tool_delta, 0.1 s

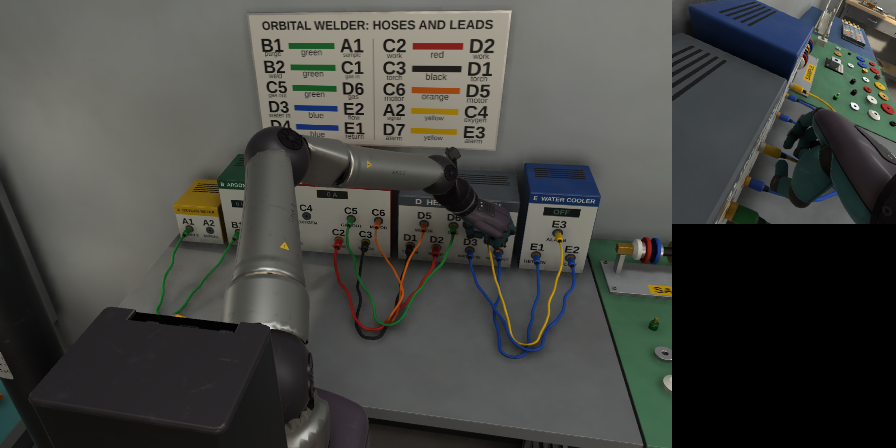R 296 665 986, 7 95 31, 98 0 -21, 7, tips 17 31 107, 18 63 108, 7 43 74, -10 41 64, -22 40 57. Base. Camera 761, -3 53 85, 100 5 0

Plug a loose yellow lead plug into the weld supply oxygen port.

R499499498500500500506t500494500i500505500m500500500r500500502l500500501 B500500500
